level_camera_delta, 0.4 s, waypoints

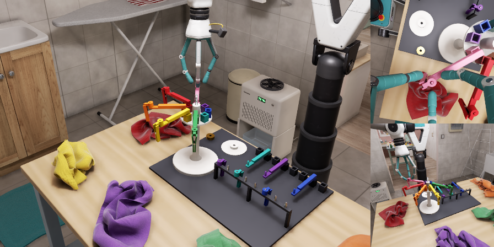R 40 572 1148, -1 99 -12, -88 -6 -46, 35, tips 0 -25 199, 21 12 199, -21 12 200. Base. Camera 803, 0 54 84, 100 0 0

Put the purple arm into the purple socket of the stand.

R539477489500501500516t500492500i507504500m493505500 B500500500
